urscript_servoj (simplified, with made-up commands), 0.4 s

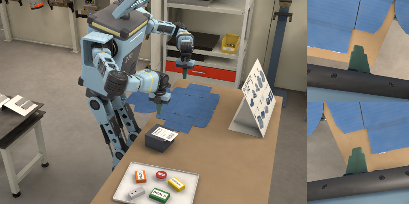R joints 102 54 -107 125 -102 76 -17, 362 -229 68, -1 0 -100, 100 0 -1, 0. L joints 75 54 -75 125 70 -91 -21, 365 230 71, 1 0 -100, -100 -1 -1, 0. Torso joints 488. Base. Camera 961 -1820 1148, -32 80 -51, 93 37 0
right: servoj([1.7796, 0.9342, -1.8673, 2.1731, -1.7798, 1.3181, -0.3015])
right: rq_move(255)
left: servoj([1.3103, 0.9495, -1.3086, 2.1831, 1.2279, -1.5960, -0.3722])
left: rq_move(255)
set_torso([0.488])
set_base([0.000, 0.000, 0.0000])

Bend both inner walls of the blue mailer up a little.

right: servoj([1.8069, 0.9091, -1.8877, 1.9606, -1.7330, 1.3160, -0.4906])
right: rq_move(254)
left: servoj([1.3407, 0.9418, -1.3027, 1.9854, 1.2269, -1.5932, -0.5459])
set_torso([0.487])
